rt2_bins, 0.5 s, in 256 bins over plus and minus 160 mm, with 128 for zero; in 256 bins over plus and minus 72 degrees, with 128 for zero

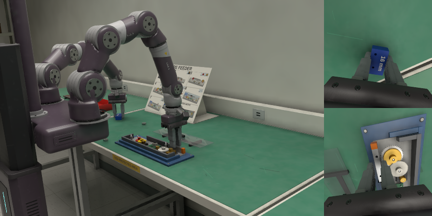R 412 -194 42, 0 0 -100, -100 -1 0, 18. L 531 431 23, 0 0 -100, -75 67 0, 33. Base. Camera -441 -1244 527, 59 77 -24, 78 -62 -6

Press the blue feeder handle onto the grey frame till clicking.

0 170 166 151 128 128 128 136 117 92 169 128 128 77 192 128 128 128
